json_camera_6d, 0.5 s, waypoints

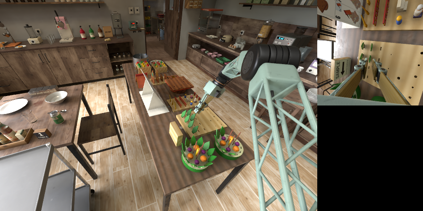R 314 39 1031, -45 77 45, 83 18 53, 17. Base. Camera 788, 0 -77 -64
{"arm": {"position": [0.314, 0.039, 1.031], "rotation": [-0.329, -0.608, 0.723, 0.832, 0.175, 0.526], "gripper": 0.017}, "base": [0.000, 0.000, 0.000]}

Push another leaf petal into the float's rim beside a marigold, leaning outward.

{"arm": {"position": [0.298, 0.065, 1.045], "rotation": [-0.329, -0.608, 0.723, 0.832, 0.175, 0.526], "gripper": 0.007}, "base": [0.000, 0.000, 0.000]}
